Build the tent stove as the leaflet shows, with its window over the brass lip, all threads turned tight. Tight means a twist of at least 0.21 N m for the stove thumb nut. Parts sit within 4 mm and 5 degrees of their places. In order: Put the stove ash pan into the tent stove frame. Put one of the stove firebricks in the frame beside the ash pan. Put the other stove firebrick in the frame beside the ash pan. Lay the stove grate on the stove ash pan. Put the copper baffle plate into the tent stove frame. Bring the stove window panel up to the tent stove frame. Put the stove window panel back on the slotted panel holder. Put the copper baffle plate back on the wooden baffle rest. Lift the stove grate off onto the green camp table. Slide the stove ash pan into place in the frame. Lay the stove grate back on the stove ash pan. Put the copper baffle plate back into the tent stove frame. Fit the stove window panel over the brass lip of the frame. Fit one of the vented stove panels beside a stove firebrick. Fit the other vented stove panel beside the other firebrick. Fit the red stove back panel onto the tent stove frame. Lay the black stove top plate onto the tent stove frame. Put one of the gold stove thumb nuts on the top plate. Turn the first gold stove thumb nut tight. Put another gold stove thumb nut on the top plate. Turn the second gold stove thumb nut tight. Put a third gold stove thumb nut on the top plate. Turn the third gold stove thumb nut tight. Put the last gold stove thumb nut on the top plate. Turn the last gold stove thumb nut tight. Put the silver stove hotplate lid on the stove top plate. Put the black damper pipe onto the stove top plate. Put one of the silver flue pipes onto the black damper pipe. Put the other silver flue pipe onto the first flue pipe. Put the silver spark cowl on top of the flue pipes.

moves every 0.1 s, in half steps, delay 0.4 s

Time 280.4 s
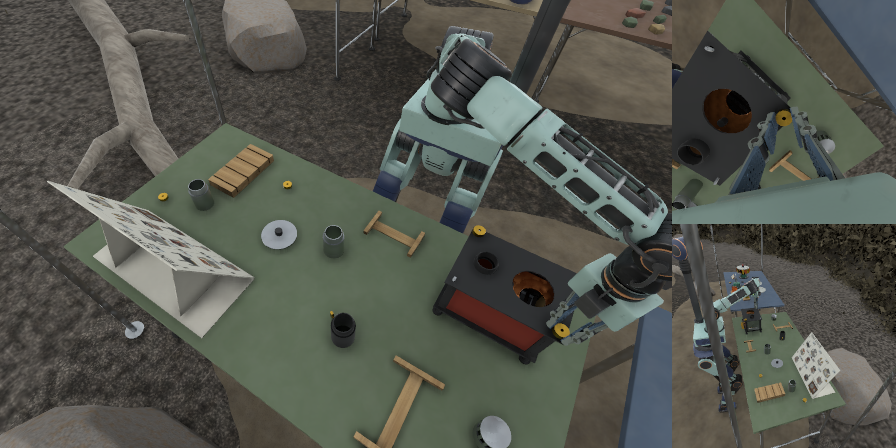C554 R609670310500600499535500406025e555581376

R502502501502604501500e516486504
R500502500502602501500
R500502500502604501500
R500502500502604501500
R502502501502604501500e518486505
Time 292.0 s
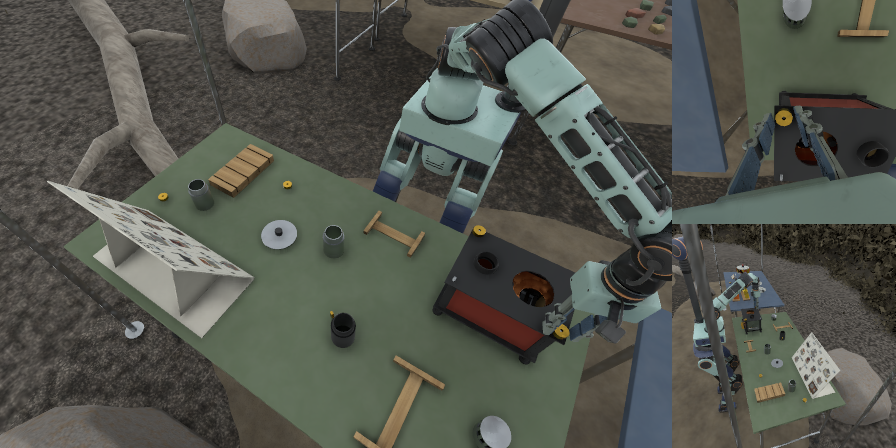C554 R610670310499600499402499518037e565570380

R498502499501398498500
R500500500498396499500
R502500501498396499500e482520495
R500500500500396500500
R498500499500396500500
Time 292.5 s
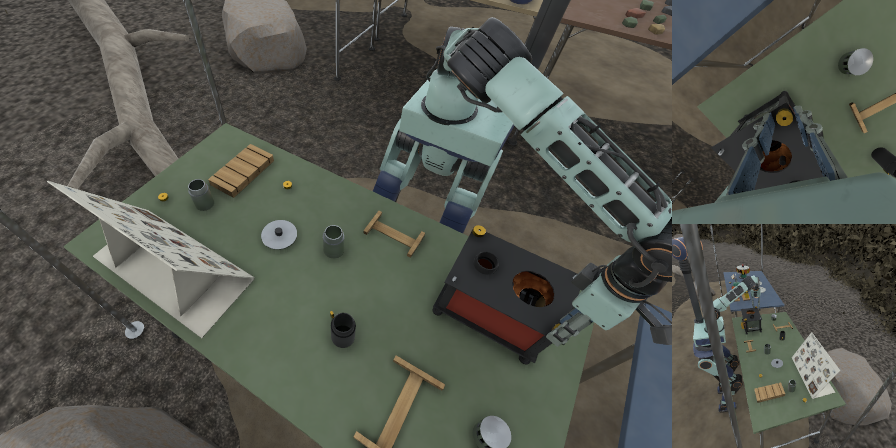C554 R610670310500600500430500429037e559576378

R500500500500396500500e487522495
R502500501500394500500
R501500498498396499500
R500498500498396499500e487520495
R499500502500396500500
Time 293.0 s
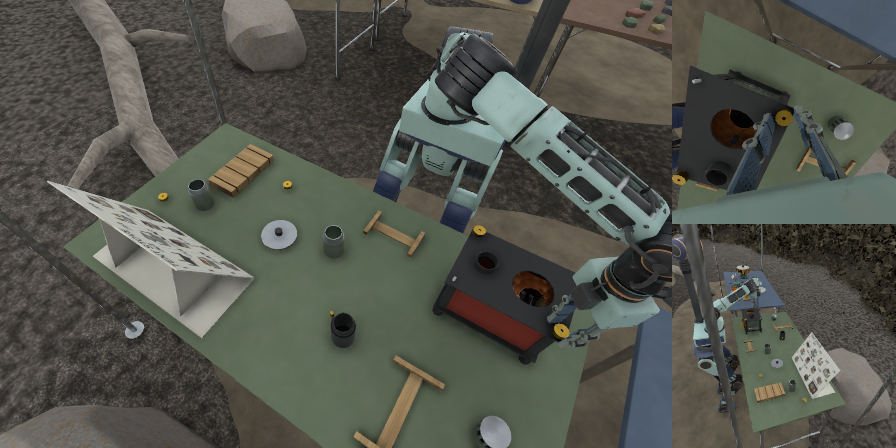C554 R609670310499600500519500402037e556580377

R500502500500398500500
R501500498500400500500
R498500499500412500500e493518496
R500500500500432500500
R500502500500462500500
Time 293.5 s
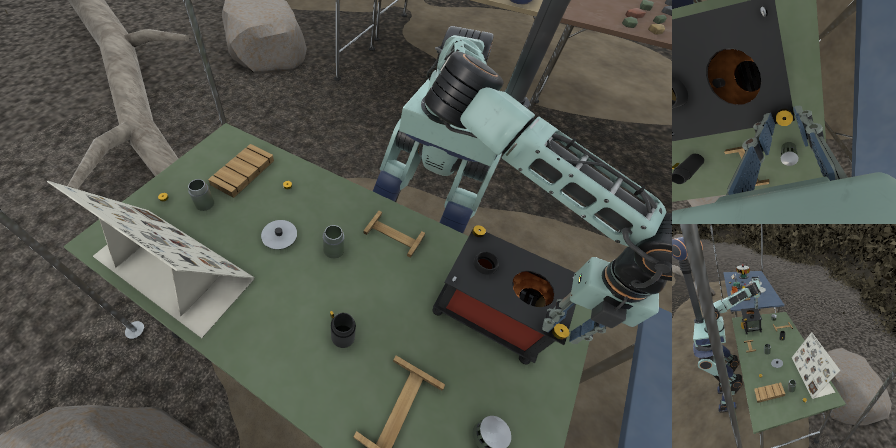C554 R610670310499600500592501461037e552586375

hold
R500498500500498500500
hold
hold
R500500500500500500477
